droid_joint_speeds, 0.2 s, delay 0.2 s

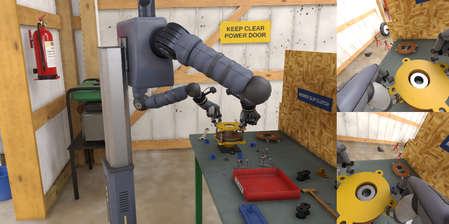R joints 50 43 -81 102 45 -40 47, 492 -75 129, -14 26 -96, 90 44 -1, 9, tips 17 29 124, 19 63 125, 7 45 63, -10 43 56, -22 42 51. L joints 3 16 -44 119 -17 -83 78, 425 56 128, 12 -28 -95, -90 -44 1, 9, tips 17 -30 124, 18 -64 125, 7 -45 63, -10 -43 56, -22 -42 50. Torso joints 927. Base. Camera -352 -1200 553, 36 90 -24, 92 -38 -3

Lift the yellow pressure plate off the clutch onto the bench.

[0.18, -0.50, 0.01, -0.47, 0.11, -0.10, -0.06, 1.00, 0.005, 0.000, 0.000, 0.000, 0.000, 0.000, 0.000, 0.000, 0.000, 0.000, 0.000, 0.000, 0.000, 0.000, 0.000, 0.16, 0.24, 0.34, -0.09, 0.46, 0.17, -0.18, 1.00, 0.000, 0.000, 0.000, 0.000, 0.000, 0.000, 0.000, 0.000, 0.000, 0.000, 0.000, 0.000, 0.000, 0.000, 0.000, 0.001, 0.000, 0.000, 0.00]
